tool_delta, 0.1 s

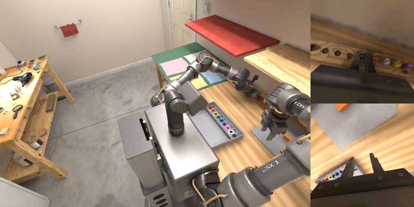R 434 713 433, 0 100 0, -1 0 -100, 44. L 585 822 817, 67 69 28, 39 0 -92, 14. Base. Camera 860, -11 70 71, 99 16 0

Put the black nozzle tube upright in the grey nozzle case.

R500500500 L504500497500500500496 B500500500
